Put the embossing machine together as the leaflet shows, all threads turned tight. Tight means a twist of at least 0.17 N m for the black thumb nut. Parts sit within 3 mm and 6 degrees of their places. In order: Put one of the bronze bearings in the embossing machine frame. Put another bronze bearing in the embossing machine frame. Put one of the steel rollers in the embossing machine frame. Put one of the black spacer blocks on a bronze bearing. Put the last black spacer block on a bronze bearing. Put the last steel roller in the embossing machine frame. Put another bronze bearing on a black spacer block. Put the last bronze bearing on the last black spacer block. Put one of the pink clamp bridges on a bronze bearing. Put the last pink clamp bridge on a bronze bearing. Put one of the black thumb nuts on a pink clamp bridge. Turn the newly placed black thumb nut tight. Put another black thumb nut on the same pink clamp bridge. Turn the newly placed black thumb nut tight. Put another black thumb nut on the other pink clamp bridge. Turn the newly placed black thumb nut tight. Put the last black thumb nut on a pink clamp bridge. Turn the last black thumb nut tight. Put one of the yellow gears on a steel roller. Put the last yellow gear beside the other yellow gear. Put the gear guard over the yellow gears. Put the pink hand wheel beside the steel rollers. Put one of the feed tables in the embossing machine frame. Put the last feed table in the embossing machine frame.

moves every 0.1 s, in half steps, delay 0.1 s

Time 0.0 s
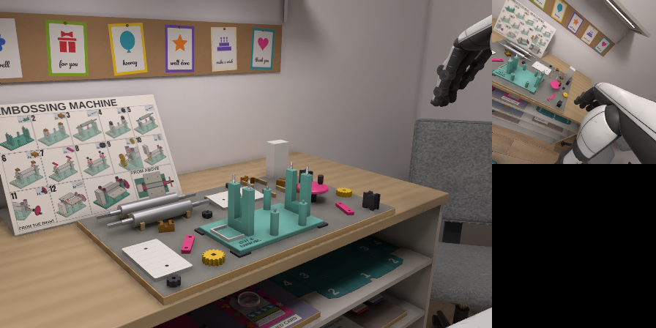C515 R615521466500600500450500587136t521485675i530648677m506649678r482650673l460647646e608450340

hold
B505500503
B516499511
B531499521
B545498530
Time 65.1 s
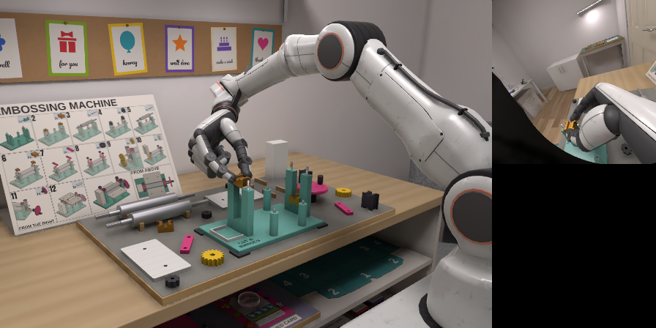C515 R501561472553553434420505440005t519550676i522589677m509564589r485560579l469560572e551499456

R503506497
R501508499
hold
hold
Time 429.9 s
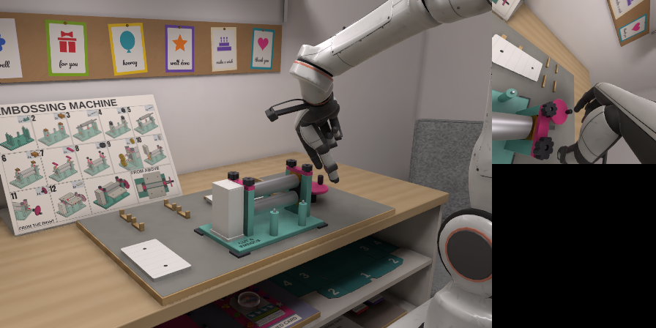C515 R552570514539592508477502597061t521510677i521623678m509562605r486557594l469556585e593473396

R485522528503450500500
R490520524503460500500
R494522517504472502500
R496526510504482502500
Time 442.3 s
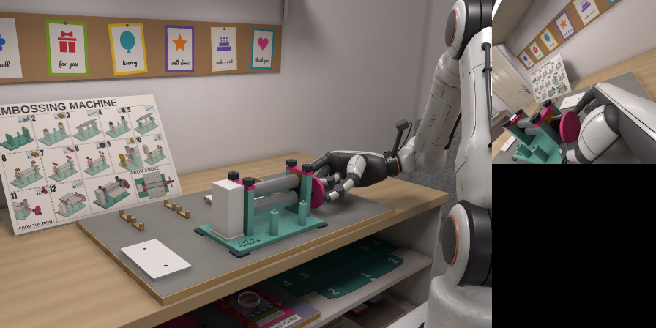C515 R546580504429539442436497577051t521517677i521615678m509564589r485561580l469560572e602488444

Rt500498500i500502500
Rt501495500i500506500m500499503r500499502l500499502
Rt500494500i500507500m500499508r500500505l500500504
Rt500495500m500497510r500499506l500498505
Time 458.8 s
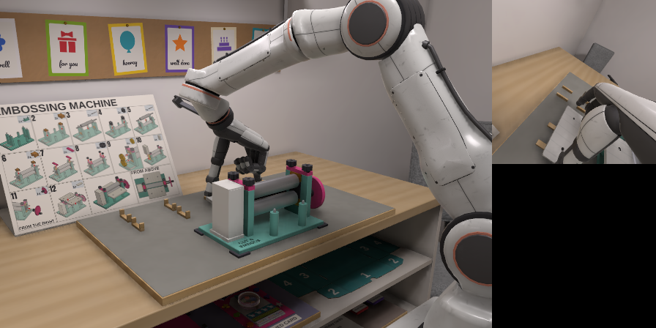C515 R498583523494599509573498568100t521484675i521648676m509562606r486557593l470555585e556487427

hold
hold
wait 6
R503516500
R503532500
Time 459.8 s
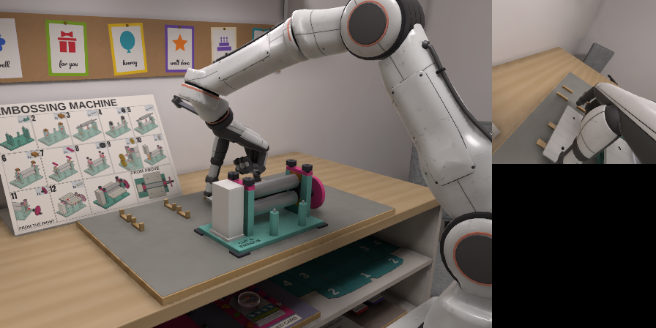C515 R497583523494599509573498568100t521484675i521648676m509562606r486557593l470555585e556487427

R503536500
R501526499
R503512497
R501502499
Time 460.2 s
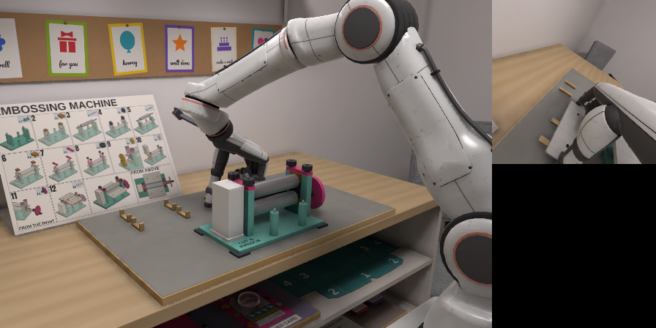C515 R497590523494599509573498568100t521484675i521648676m509562606r486557593l470555585e555489429

hold
Rt500503501i500490502
Rt500505501i500488502
Ri500494502
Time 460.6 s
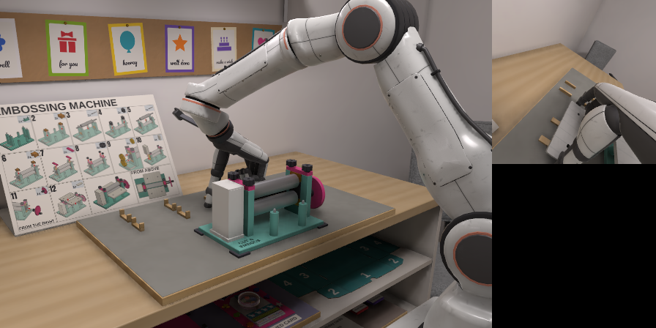C515 R497590523494599508573499568098t522484675i521644677m509562606r486557593l470555585e555489429

Rt500504501i500495502m500500499l500500499
Rt500507502i500492502m500499495r500500496l500500496
Rt500507502l501500496
Rt500510503i500490501m500500495r500500496l501501496
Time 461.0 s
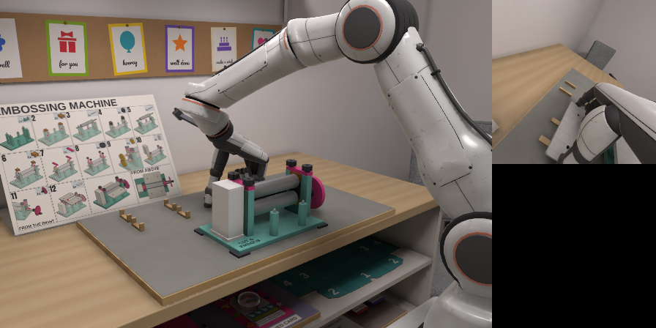C515 R497590523494599509573499568097t521484675i521642678m509562603r486557591l470556583e555489429

Rm500500495r500500496l501501496
hold
R503494500m500500496r499501496l500501497
R503474500501498499500m500501496r499501497l500501497
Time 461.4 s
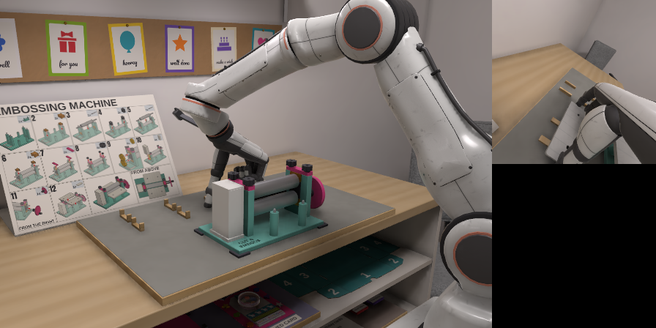C515 R497590523494599508573499568096t522484675i521642677m509561597r487557587l470557578e555489429

R503450500501490499500
R501434499500472500500m500501498r500502498l500501498
R503432500499454499500
R504428502499444499500
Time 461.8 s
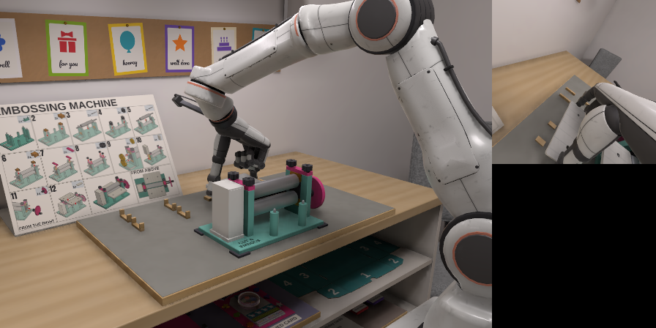C515 R497579523493600507562498579097t522484675i521642677m509563593r486559583l469558575e559485425

R504426502499442499500
R504424499500442500500
R506426494500444500500
R510434485500446500500
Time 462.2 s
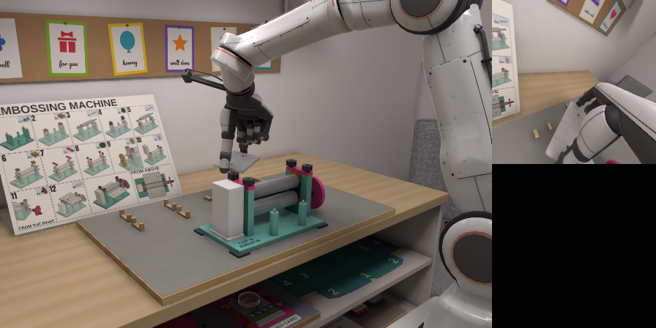C515 R498564522493600503522499598097t521484675i521642677m509563593r486559583l469558575e571478417

R516442476500450500500
R520454469500454500500
R522464465499456501500
R525472462499460501500
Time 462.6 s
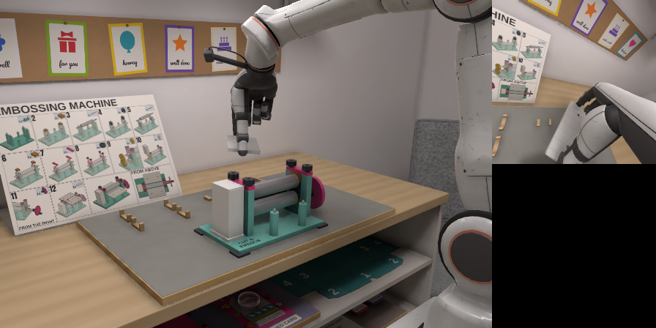C515 R501553517494600501484498599097t521484675i521642677m509563593r486559583l469558575e582474409

R525478462500462500500
R523484461500464500500
R525488462497464500500
R523490464497464500500
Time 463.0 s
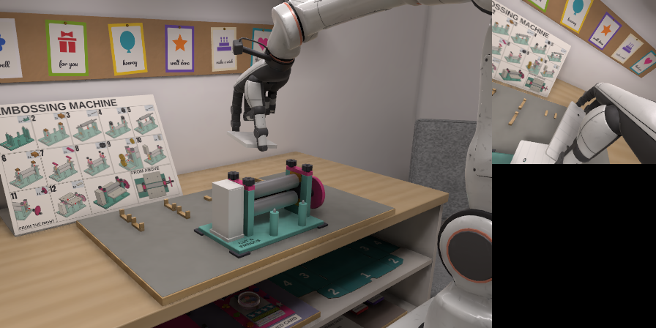C515 R506548509494600499456498590097t522484675i521642677m509563593r486559583l469558575e590473400

R522492465497466500500
R522494462499468499500
R522494462500466500500
R523496458497464500500
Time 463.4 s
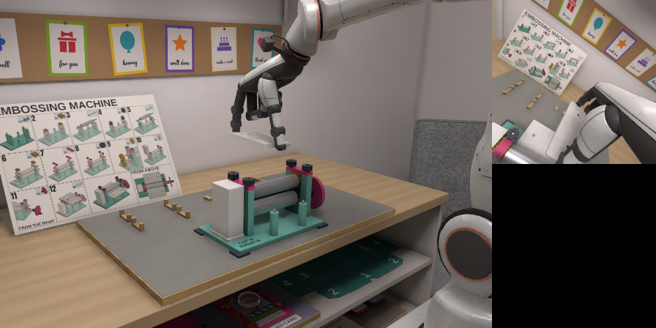C515 R511547501496600498434498575097t521484675i521642677m509563593r486559583l469558575e594473394

R525496459497464500500
R525498459499462499500
R525500457499460499500
R526502452499456499500
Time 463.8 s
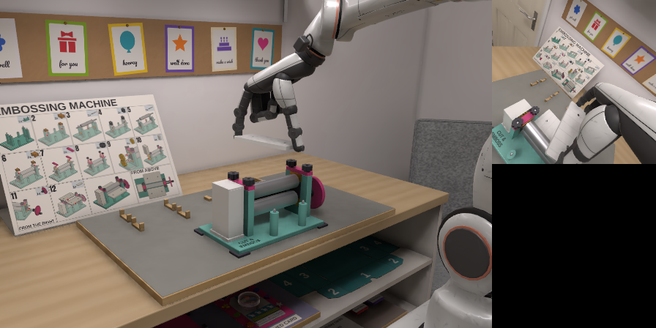C515 R516546492497600498415498553097t521484675i521642677m509563593r486559583l469558575e597473389

R528502451499454499500
R529504450499454499500
R532506447497452497500
R534508446496448498500
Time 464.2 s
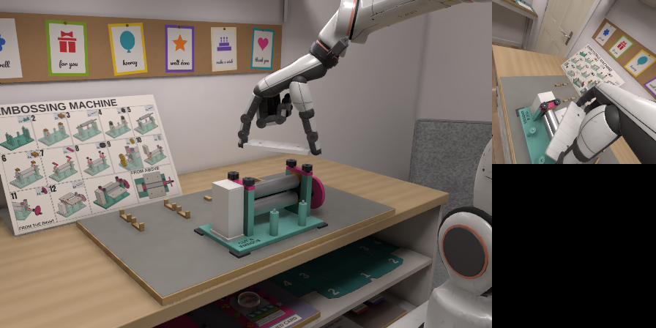C515 R522547481498600499402498521097t521484675i521642677m509563593r486559583l469558575e598473386

R532512444496446498500
R532520444497446497500
R532530447497444497500
R523546461497442497500
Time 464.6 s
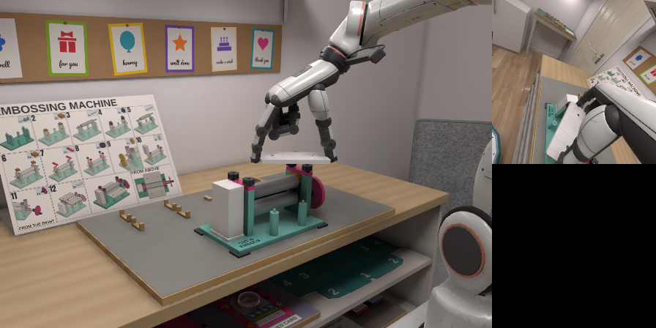C515 R529551469499600500402499479097t522484675i521642677m509563593r486559583l469558575e597473385

R515560475497440497500
R504566490497444497500
R499564501496452498500
R491556511496468498500
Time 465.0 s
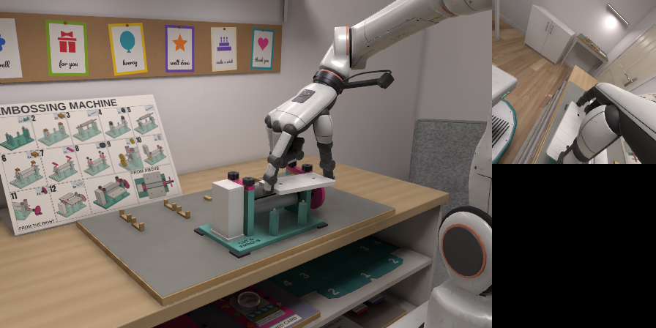C515 R531563465499600500420500440097t522484675i521642677m509563593r486559583l469558575e594473394

R487540518499486499500
R490522513
hold
hold
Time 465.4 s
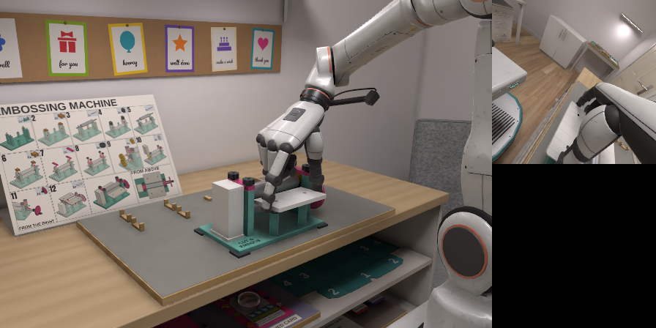C515 R529571467500600499427499432097t522484675i521642677m509563593r486559583l469558575e589473405

hold
hold
R503500503
R504502504500502500500
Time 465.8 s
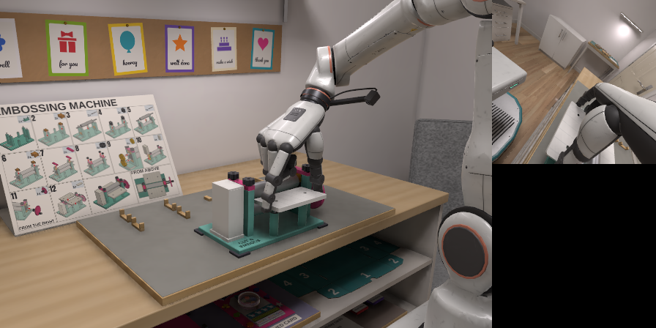C515 R529571467500600499427500432097t522484675i521642677m509563593r486559583l469558575e590473405

R501504504
R500506503
R497508503
R499508501
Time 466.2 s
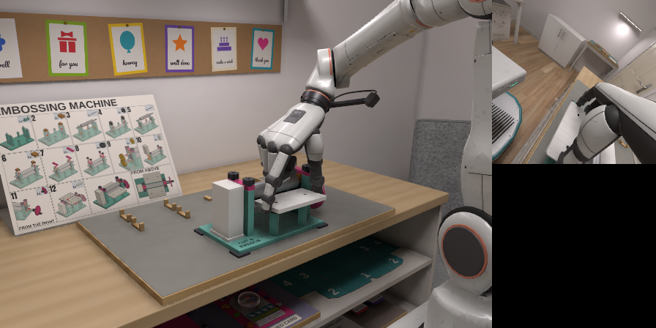C515 R529572468500600499426499433097t522484675i521642677m509563593r486559583l469558575e589473406

R500508500
R500508500
R500508500
R501508499
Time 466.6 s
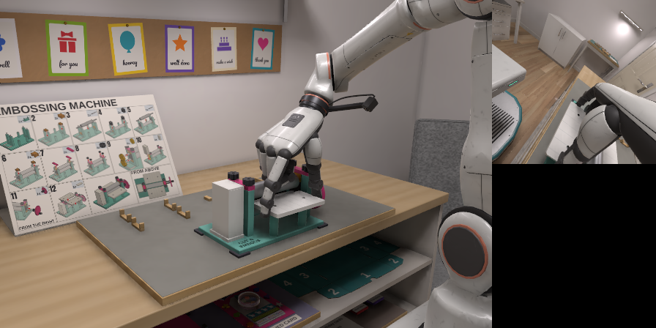C515 R529575469500600499426500433097t521484675i521642677m509563593r486559583l469558575e589473407

hold
hold
hold
R503500500t500505501i500496501
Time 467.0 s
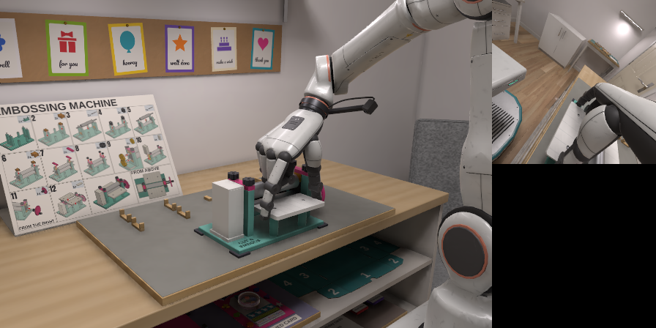C515 R529576469500600499426500433097t521484675i521642677m509563593r486559583l469558575e589473407

Rt501500500i500500501
R500498500t500501500i500501500
Rt500501500i500501500
R501498499t500501501i500501500
